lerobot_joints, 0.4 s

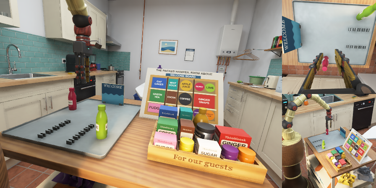R joints -8 26 26 84 -1 44 -87, 645 83 191, 0 -2 -100, -100 -10 1, 45. Torso joints 361. Base. Camera 39 -360 288, 95 22 -22, 24 -97 7
{"j1.pos": -8.0, "j2.pos": 26.0, "j3.pos": 25.5, "j4.pos": 84.4, "j5.pos": -1.2, "j6.pos": 44.2, "j7.pos": -86.8, "grip.pos": 34, "t1.pos": 361.4, "forward.pos": 0.0, "left.pos": 0.0, "turn_left.pos": 0.0}

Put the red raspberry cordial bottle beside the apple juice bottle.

{"j1.pos": -15.0, "j2.pos": 31.0, "j3.pos": 24.6, "j4.pos": 79.3, "j5.pos": -0.5, "j6.pos": 45.2, "j7.pos": -81.1, "grip.pos": 34, "t1.pos": 361.4, "forward.pos": 0.1, "left.pos": -0.1, "turn_left.pos": 0.0}
